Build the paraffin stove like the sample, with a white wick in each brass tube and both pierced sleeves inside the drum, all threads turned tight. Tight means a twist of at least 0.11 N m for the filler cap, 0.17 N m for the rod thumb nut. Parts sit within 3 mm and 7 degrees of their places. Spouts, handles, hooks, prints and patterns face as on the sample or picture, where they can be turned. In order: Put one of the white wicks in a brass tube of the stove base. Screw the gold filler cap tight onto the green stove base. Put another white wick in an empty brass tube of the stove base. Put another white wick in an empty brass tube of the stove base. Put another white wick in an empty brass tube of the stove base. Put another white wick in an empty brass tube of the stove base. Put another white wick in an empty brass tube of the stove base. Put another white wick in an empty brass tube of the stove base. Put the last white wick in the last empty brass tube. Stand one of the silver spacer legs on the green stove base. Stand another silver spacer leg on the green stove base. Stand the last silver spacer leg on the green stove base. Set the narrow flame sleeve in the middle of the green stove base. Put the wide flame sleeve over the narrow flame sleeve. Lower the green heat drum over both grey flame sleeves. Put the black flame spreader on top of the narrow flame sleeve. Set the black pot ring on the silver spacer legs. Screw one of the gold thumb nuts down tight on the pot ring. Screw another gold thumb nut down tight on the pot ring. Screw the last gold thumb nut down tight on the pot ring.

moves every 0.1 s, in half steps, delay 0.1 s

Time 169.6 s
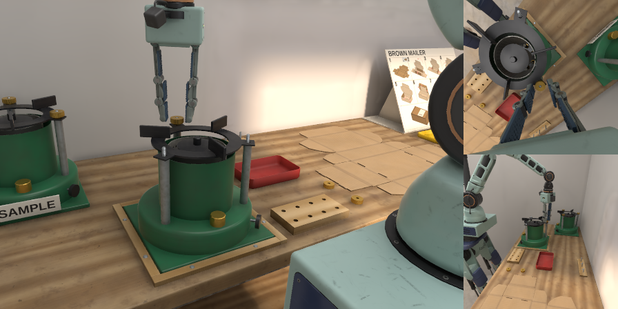C523 R478550418500600500401500489035e531441359

R499500498500438500500
R500500500500466500500
hold
hold
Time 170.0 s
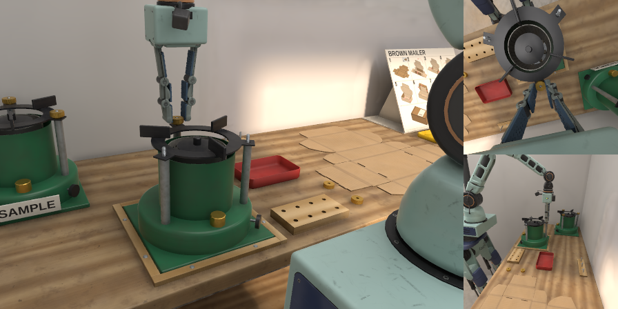C523 R478550418500600501412500452024e533441360

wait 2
R500500500500524500500
R500500500500550500500
R500500500500576500500
R500500500500598500500
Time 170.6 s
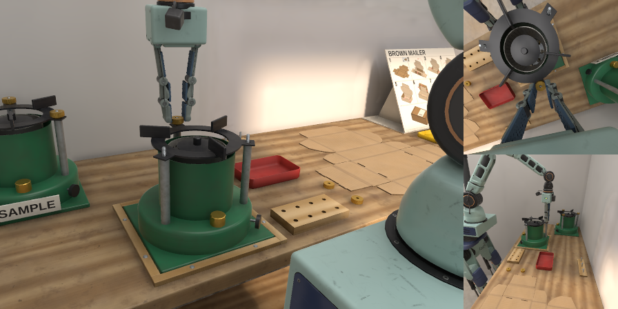C523 R478550418500600501405500469023e532441359

R500500500500608500500
R500500500500610500500
R498500501501608502500e480500483
R498500501501608502500
